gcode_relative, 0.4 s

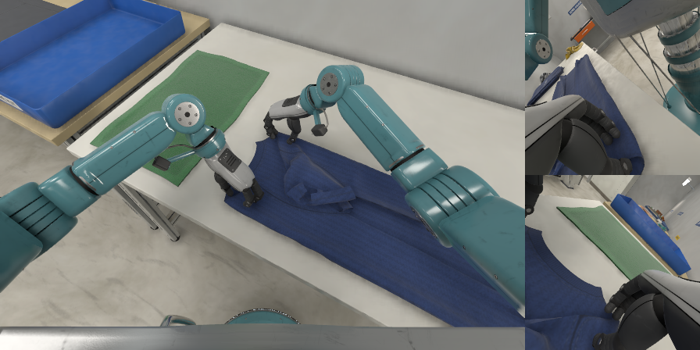R 590 -50 826, 0 0 -100, 47 88 0, 31, tips 15 23 124, 21 70 125, 4 70 125. L 413 55 824, 0 0 -100, 47 88 0, 31, tips 15 -24 124, 21 -70 125, 4 -70 125. Base. Head 0 57. Camera 145 0 1331, 54 0 -84, 0 -100 0

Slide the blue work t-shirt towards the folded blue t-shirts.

T1 G91 G1 X0.0 Y0.2 Z-9.1 A0.0 B0.0 C0.0 S31.6
T2 G91 G1 X-0.3 Y0.0 Z-8.0 A0.0 B0.0 C0.0 S31.2
